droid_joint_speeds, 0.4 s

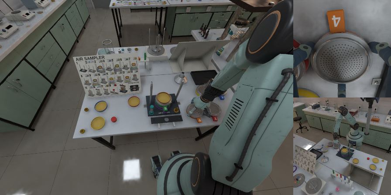R joints 32 24 129 13 20 -97, 299 -204 25, 1 0 -100, 61 79 1, 105, tips 0 -62 147, 52 30 147, -52 29 147. Torso joints 271. Base. Head -12 56. Camera 42 195 679, 55 -12 -83, -21 -98 0

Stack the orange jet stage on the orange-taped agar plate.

[-0.07, -0.28, 0.07, -0.12, 0.19, 0.21, 0.37, 0.000, 0.000, 0.000, 0.000, 0.000, 0.000, 0.000, 0.000, 0.000, 0.000, 0.000, 0.000, 0.000, 0.00, 0.00]
